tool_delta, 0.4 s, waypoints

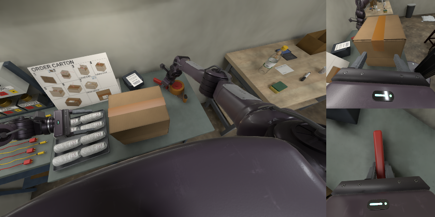R 4 693 605, -36 90 23, 55 0 83, 22. L -332 493 218, 84 41 34, 30 17 -94, 80. Base. Head -17 60. Camera 715, 0 87 50, 100 0 0

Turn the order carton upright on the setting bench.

R498500503500499500538 L500499501500500500500 B500500500
